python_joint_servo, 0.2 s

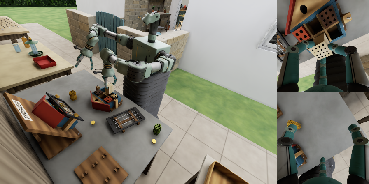R joints 107 63 -100 127 -139 100 -2, 492 -318 198, 46 -10 -88, -73 -60 -31, 142, tips 0 -82 147, 71 41 147, -71 41 147. L joints 98 13 -93 107 -116 104 -18, 417 -11 152, 1 0 -100, 18 -98 0, 45, tips 0 24 146, 30 -16 146, -30 -16 146. Torso joints 350. Base. Camera 797 693 738, -56 -54 -63, -76 64 11
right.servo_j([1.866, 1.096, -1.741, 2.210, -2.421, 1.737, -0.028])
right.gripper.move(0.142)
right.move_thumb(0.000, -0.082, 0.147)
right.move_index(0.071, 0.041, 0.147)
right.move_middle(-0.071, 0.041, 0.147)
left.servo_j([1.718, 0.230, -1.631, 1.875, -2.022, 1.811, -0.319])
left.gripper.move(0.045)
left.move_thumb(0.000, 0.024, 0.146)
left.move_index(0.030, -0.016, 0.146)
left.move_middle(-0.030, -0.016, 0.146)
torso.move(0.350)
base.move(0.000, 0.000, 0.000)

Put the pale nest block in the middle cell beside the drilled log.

left.servo_j([1.713, 0.203, -1.655, 1.850, -2.025, 1.817, -0.331])
left.gripper.move(0.031)
left.move_thumb(0.000, 0.018, 0.143)
left.move_index(0.005, -0.010, 0.137)
left.move_middle(-0.005, -0.010, 0.136)
